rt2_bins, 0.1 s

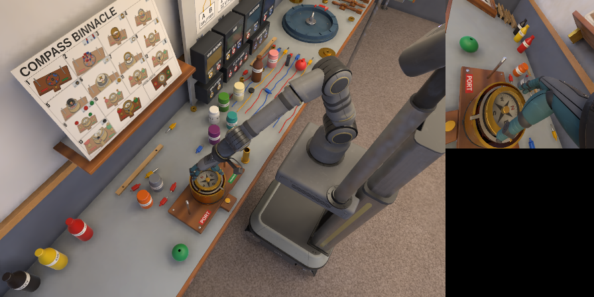R 362 369 143, -3 -4 -100, 76 65 -5, 81, tips 13 -10 103, 20 89 104, 6 89 105. Base. Camera 66 742 1069, 29 -45 -85, -83 -56 1

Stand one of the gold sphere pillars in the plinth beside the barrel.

0 132 121 136 124 127 124 54 128 132 128 128 125 128 128 125 128 128 128 128
